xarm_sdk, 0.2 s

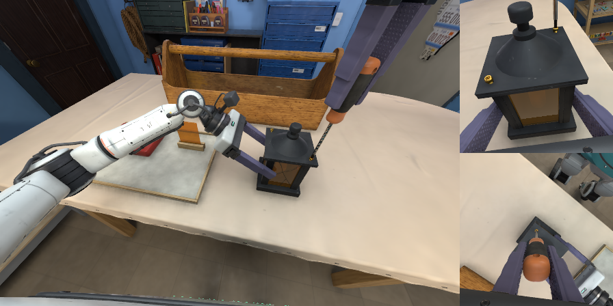R 397 -166 300, 1 0 -100, -37 93 0, 33. L 452 -93 83, -11 -82 -57, -99 14 0, 102. Base. Camera 150 5 415, 69 4 -72, 6 -100 0
right.set_servo_cartesian([396.8, -166.2, 299.6, -179.9, 0.3, -158.5])
right.set_gripper_position(217)
left.set_servo_cartesian([451.6, -93.1, 83.5, 179.9, -55.5, -97.7])
left.set_gripper_position(676)
base.move(0.0, 0.0, 0.0)

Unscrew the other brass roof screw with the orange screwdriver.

right.set_servo_cartesian([395.9, -166.3, 300.6, -180.0, -0.1, -158.5])
right.set_gripper_position(1)
left.set_servo_cartesian([451.6, -93.1, 85.5, 179.7, -55.0, -97.5])
left.set_gripper_position(809)
base.move(-0.1, 0.0, 0.0)
